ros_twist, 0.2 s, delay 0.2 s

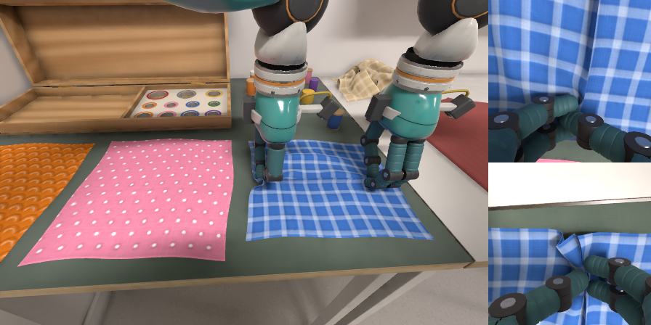R 435 -231 15, 0 -1 -100, -100 0 0, 0, tips 0 7 139, 12 20 144, -12 22 144. L 439 -57 14, 0 1 -100, -100 -1 0, 0, tips 0 1 139, 12 -1 143, -12 1 142. Base. Head -3 42. Camera 191 -4 264, 74 -4 -67, -5 -100 0

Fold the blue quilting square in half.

right_twist: {linear: {x: 0.000, y: 0.000, z: 0.000}, angular: {x: 0.00, y: 0.00, z: 0.00}}
right_gripper: {position: 0.000}
right_thumb: {thumb_x: 0.000, thumb_y: 0.000, thumb_z: 0.000}
right_index: {index_x: 0.000, index_y: 0.000, index_z: 0.000}
right_middle: {middle_x: 0.000, middle_y: 0.000, middle_z: 0.000}
left_twist: {linear: {x: 0.000, y: 0.000, z: 0.000}, angular: {x: 0.00, y: 0.00, z: 0.00}}
left_gripper: {position: 0.000}
left_thumb: {thumb_x: 0.000, thumb_y: -0.006, thumb_z: -0.002}
left_index: {index_x: 0.000, index_y: 0.000, index_z: 0.000}
left_middle: {middle_x: 0.000, middle_y: 0.007, middle_z: -0.002}
cmd_vel: {linear: {x: 0.000, y: 0.000}, angular: {z: 0.00}}
head: {pan: 0.00, tilt: 0.00}
